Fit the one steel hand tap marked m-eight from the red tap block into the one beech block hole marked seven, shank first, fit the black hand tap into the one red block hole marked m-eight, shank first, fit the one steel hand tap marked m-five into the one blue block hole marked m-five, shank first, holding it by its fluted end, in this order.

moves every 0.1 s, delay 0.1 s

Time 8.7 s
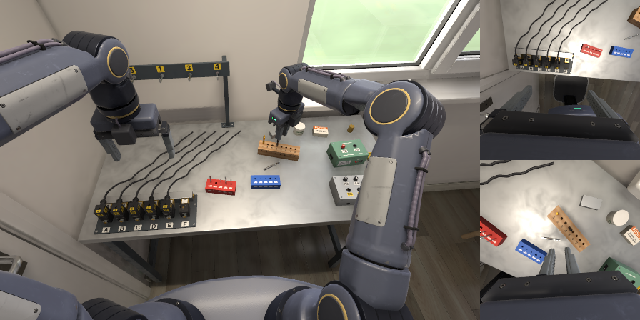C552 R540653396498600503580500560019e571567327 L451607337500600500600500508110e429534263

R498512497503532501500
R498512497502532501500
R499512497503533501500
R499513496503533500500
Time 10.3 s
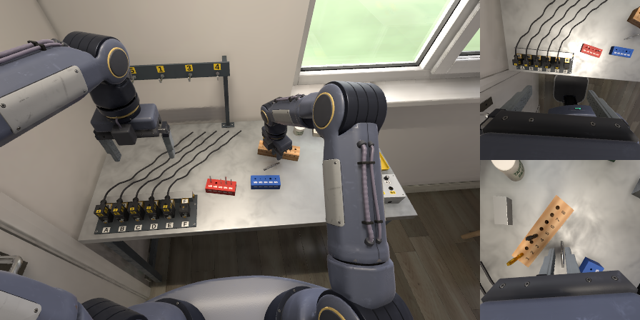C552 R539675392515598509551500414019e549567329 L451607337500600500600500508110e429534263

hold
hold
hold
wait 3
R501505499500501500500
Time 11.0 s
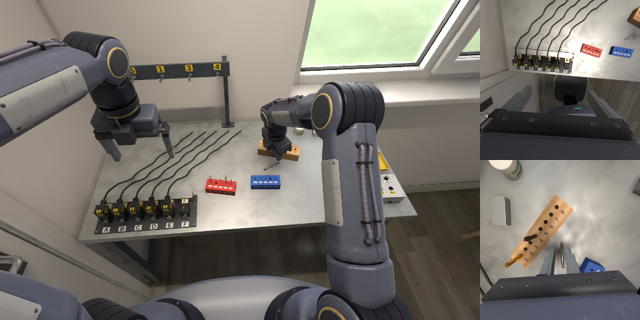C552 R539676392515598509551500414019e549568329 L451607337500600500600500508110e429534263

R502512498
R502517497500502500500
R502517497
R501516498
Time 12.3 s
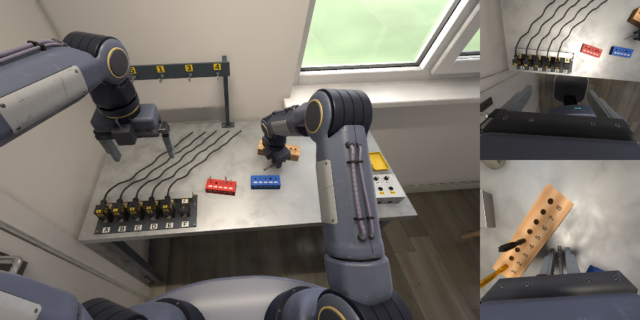C552 R540686391515599509549501413019e548573333 L451607337500600500600500508110e429534263

hold
hold
hold
hold
R502495498500503500500
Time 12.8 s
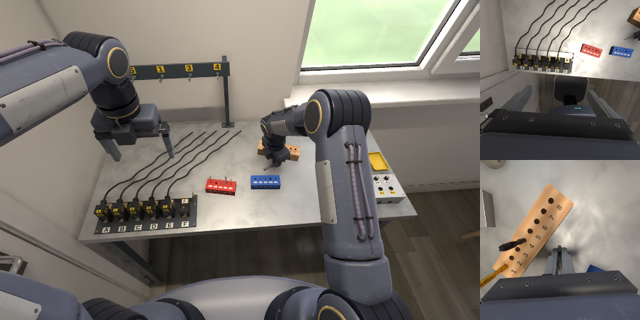C552 R540686391515598508549500413007e548573333 L451607337500600500600500508110e429534263

R503491496500507500500
R505491493500512500500
R507494490500515500500
R509497489500516500500
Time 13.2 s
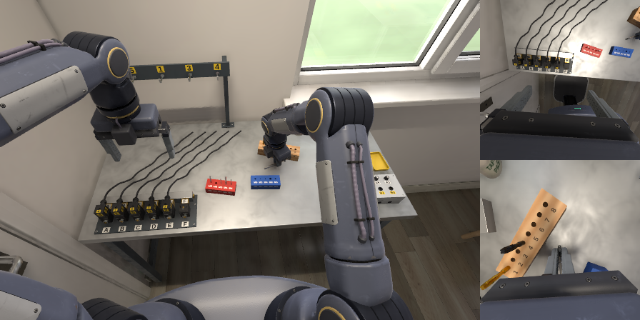C552 R541684390516598507541500409007e547571332 L451607337500600500600500508110e429534263

R509498489500517500500
R508499489500517500500
R508501489500516500500
R507504490500514500500e502501501
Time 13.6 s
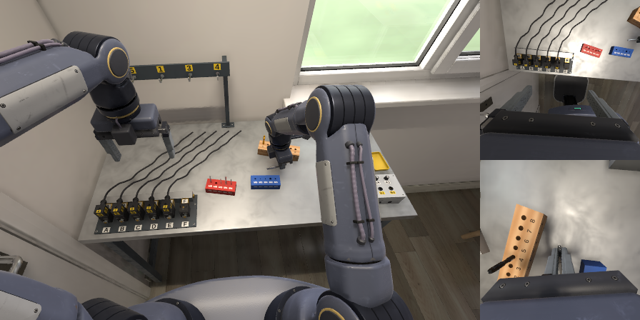C552 R544683386517598503518500402007e547569330 L451607337500600500600500508110e429534263

R505506493500512500500
R503507495500508500500
R501505498500503500513
hold
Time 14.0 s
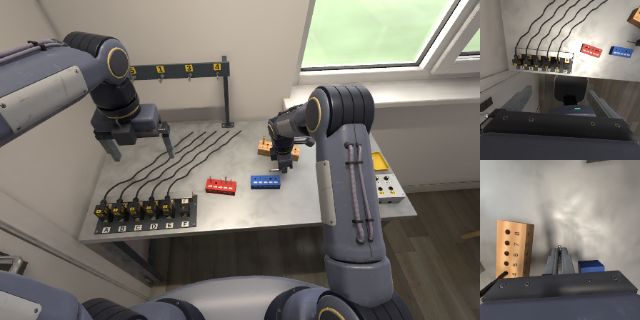C552 R546686383517598500501500400007e547570331 L451607337500600500600500508110e429534263

hold
hold
hold
hold
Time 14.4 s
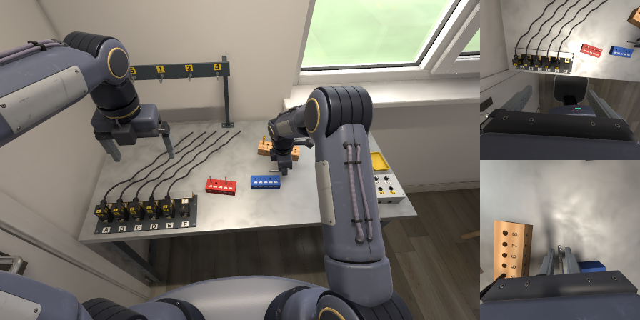C552 R547686383517598500501500400020e547570331 L451607337500600500600500508110e429534263

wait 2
R500499499500500507500
R499498499500500515500
R500497499500500519500
R499497499500500519500
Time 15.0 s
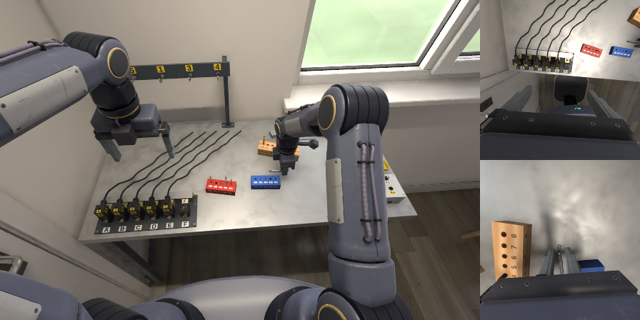C552 R546686383505600500501500400020e553570331 L451607337500600500600500508110e429534263

R499498499500500518500
R500498500500500519500
R499498500500500519500
R499497499500500518500
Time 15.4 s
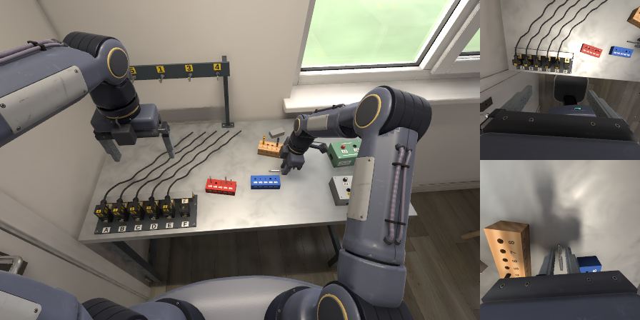C552 R546685383479598500501500400020e570571330 L451607337500600500600500508110e429534263

R499498499500500518500
R499498499500500519500
R500499499500500519500
R500499499500500518500
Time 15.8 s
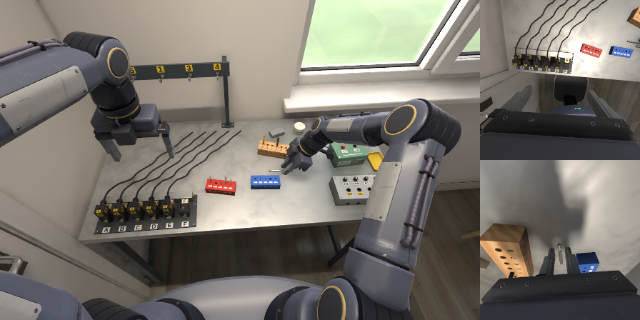C552 R545685383454589499501500400020e585578328 L451607337500600500600500508110e428534263

R500500499500500518500
R500499499500500517500
R501500499500500514500
R501500499500501510500
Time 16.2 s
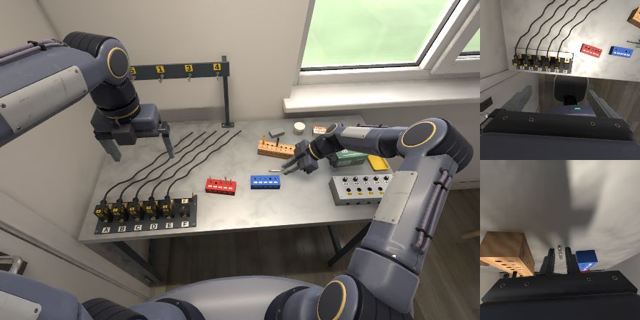C552 R545685383434575499501500400020e597587326 L451607337500600500600500508110e428534263

R500500500
R499500499500500502500
hold
hold
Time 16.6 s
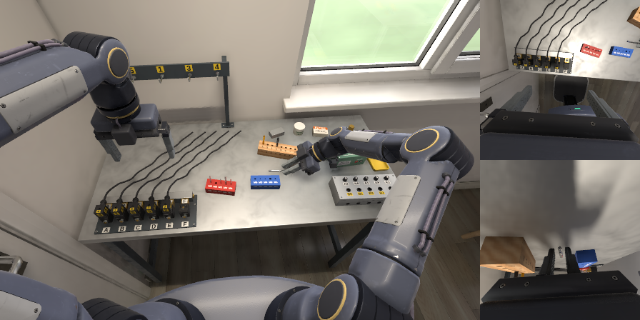C552 R546685383429570499501500400020e600592326 L451607337500600500600500508110e428534263

hold
hold
R499500499
hold
hold
R499500499500500500480
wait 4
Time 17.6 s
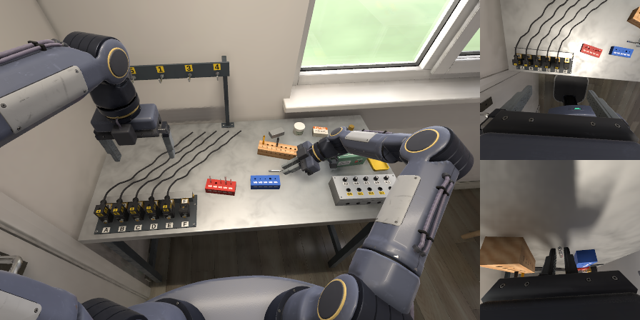C552 R545685383429570499501500400008e600592326 L451607337500600500600500508110e428534263

hold
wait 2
R499491499
R499480499500499498500e498486496
R498466502501494488500e482466498
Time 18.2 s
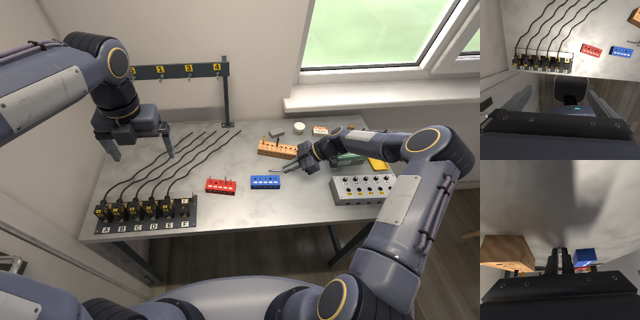C552 R545683383429571500501500400007e600591325 L451607337500600500600500508110e428534263

R497459504502488477500e462453502
R494454505503486471500e450448501
R493454505504486470500e449454498
R494455506506486470500
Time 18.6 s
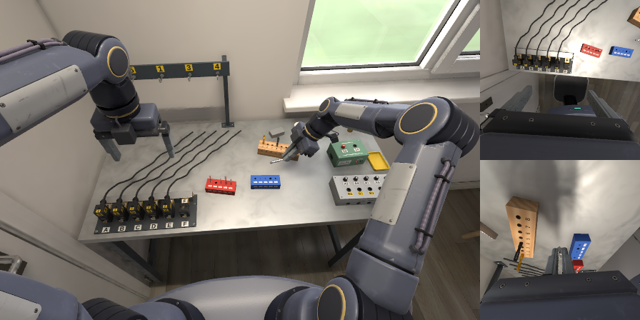C552 R544667385455589493516501401007e588574325 L451606337500600500600500508110e429534263

R495457508507485470500
R501467512509485471500
R507477517510485471500
R510485519512485471500
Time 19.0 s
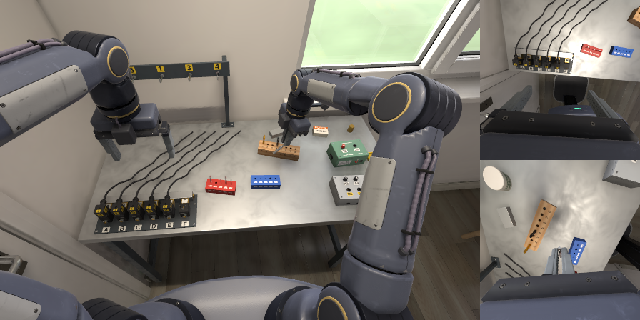C552 R544652389495600499536500407007e570560322 L451607337500600500600500508110e429534263

R510490519514485473500
R510493517515485474500
R511494516516485474500
R511496515518485474500
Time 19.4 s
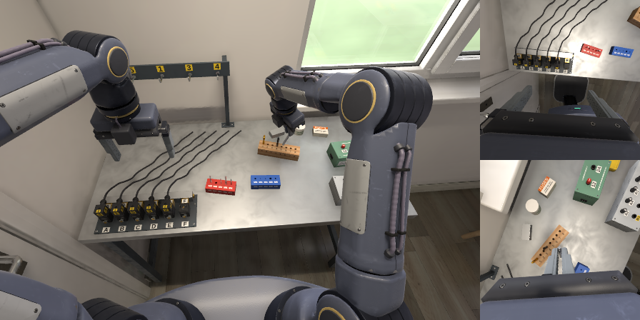C552 R548648397531593521555500417007e556556321 L451607337500600500600500508110e429534263

R511499513518486477500e470495494
R510504510515489483500
R509509507510492489500
R506510504
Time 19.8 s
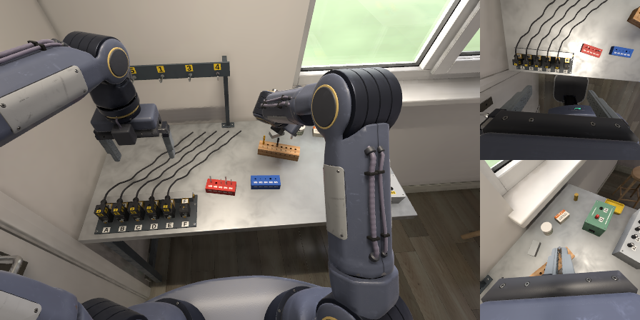C552 R552648402549574547569500427007e544554318 L451607337500600500600500508110e429534263

R503506502502499498500
hold
hold
hold
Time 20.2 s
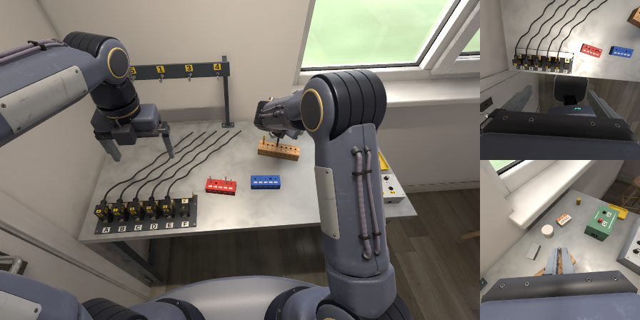C552 R553651403550571550570500429007e541556319 L451607337500600500600500508110e429534263

R500500498
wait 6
R501498499
hold
R501499499
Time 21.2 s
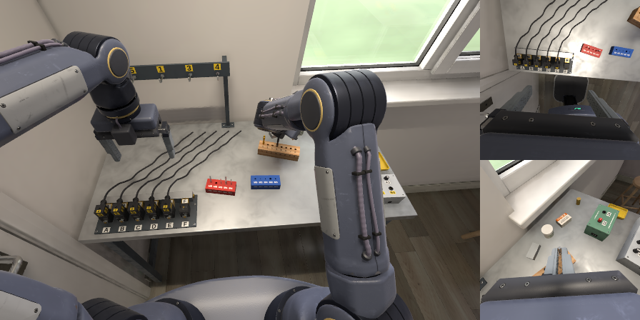C552 R553651403550571550570500429007e541556319 L451607337500600500600500508110e429534263

hold
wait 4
R501507499
R502515499
R502521499
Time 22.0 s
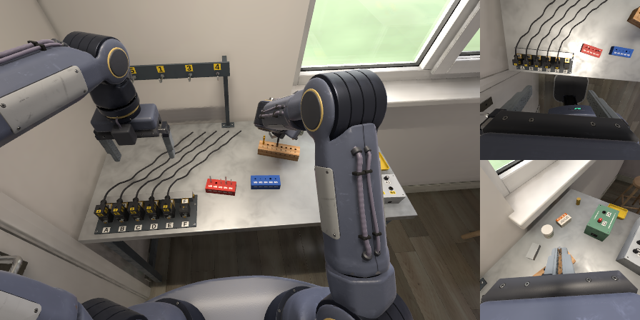C552 R553652403550571550570500429007e540556319 L451607337500600500600500508110e429534263

R501522499
R500519499500500501500
R500514499
R500509499
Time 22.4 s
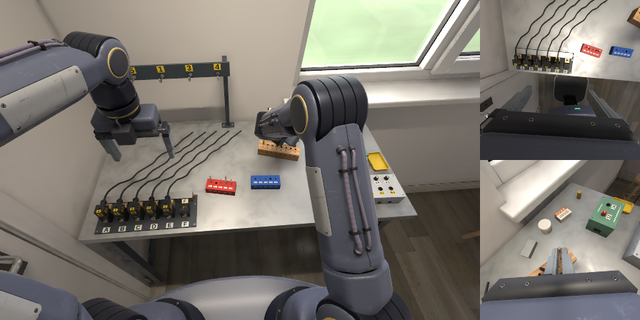C552 R554661403550571549570500429007e538561323 L451607337500600500600500508110e429534263

R500506499
R500505499
R501504499
R501504499
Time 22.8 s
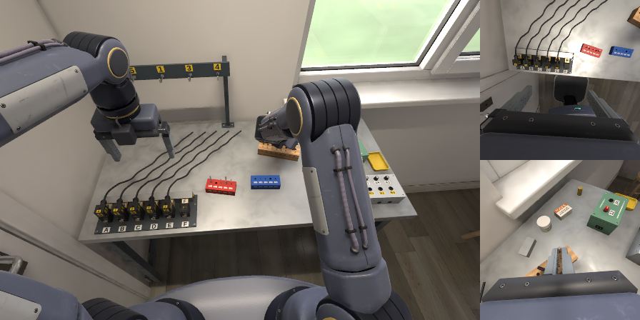C552 R554664403550571550570500429007e536563324 L451607337500600500600500508110e429534263

R501503499
hold
hold
R500499499
